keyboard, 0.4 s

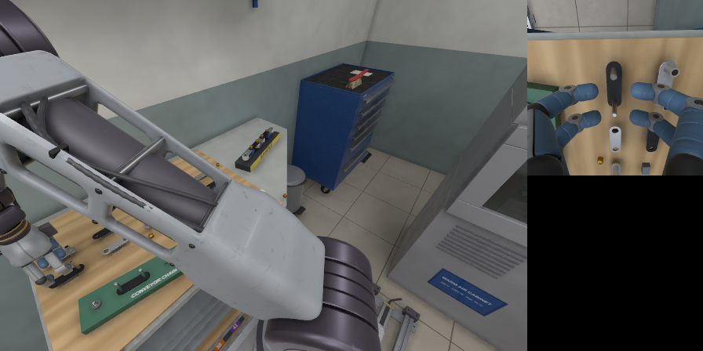R -532 538 266, 0 100 0, -75 0 66, 34, tips 18 -25 131, 18 25 130, -18 25 131, -18 -25 131. Base. Camera 604, 0 65 76, 100 0 0

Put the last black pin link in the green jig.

> d1 f20 w1
